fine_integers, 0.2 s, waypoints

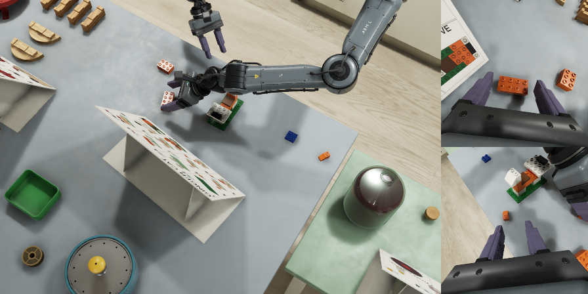R 346 -155 94, 32 59 -75, 88 -48 -1, 42. L 544 -204 45, 28 -70 -66, -93 -38 0, 80. Camera 1224 421 1484, -38 -24 -89, -54 84 0
34650,-15469,9415,-22693,-13410,-8600,4158,54375,-20352,4526,20747,-13937,9443,7991

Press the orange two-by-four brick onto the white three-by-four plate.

34659,-15536,9412,-22695,-13405,-8605,4158,54733,-21303,3125,20749,-13935,9452,7991
